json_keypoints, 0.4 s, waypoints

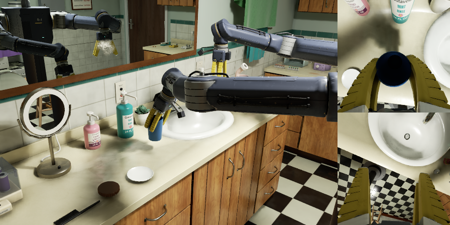R 653 -295 269, 0 0 -100, 16 -99 0, 110. L 811 24 121, 41 0 -91, 0 -100 0, 60. Camera 135 1041 668, 47 -80 -37, -86 -51 1
{"right": {"points": [652.9, -295.3, 389.3, 642.4, -231.0, 269.4, 663.5, -359.4, 269.3]}, "left": {"points": [761.8, 24.1, 230.2, 811.2, -15.3, 120.7, 811.3, 64.3, 121.0]}}

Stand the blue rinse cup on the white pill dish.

{"right": {"points": [652.9, -295.1, 389.4, 642.4, -230.8, 269.4, 663.5, -359.2, 269.4]}, "left": {"points": [731.8, 117.2, 239.1, 780.4, 86.8, 129.4, 780.4, 147.3, 129.4]}}
